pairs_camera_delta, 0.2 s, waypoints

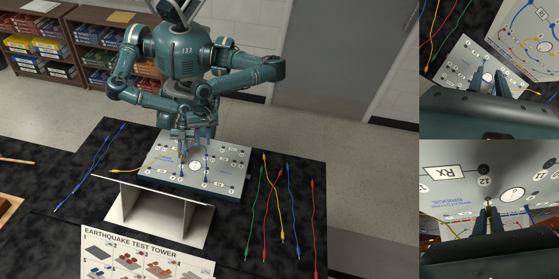R -125 72 1297, -7 99 15, 100 7 -4, 12. L -25 8 1087, 2 87 50, -99 10 -13, 26. Base. Camera 1883, 2 -68 -73

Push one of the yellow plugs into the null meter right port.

R: position x=+0 y=+2 z=+2 grip=-12 | L: position x=+0 y=+0 z=+0 | base forward=+0 left=+0 turn_left=+0.0
